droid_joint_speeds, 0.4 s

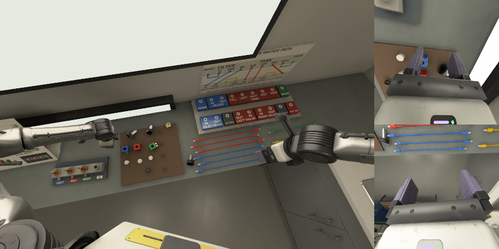R joints -46 138 18 135 84 -38 46, 370 -269 332, 7 5 -100, 52 -85 -1, 94. L joints 55 72 -102 111 52 -70 164, 316 451 110, -10 28 -95, 94 34 0, 55. Torso joints 614. Base. Head 12 69. Camera 215 12 838, 36 8 -93, 21 -98 0

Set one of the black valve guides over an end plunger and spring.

[0.01, 0.00, 0.00, 0.00, 0.01, 0.00, -0.01, 0.00, -0.16, -0.16, 0.32, -0.16, 0.19, -0.20, 0.32, 0.41, -0.003, 0.000, 0.000, 0.000, 0.00, 0.00]
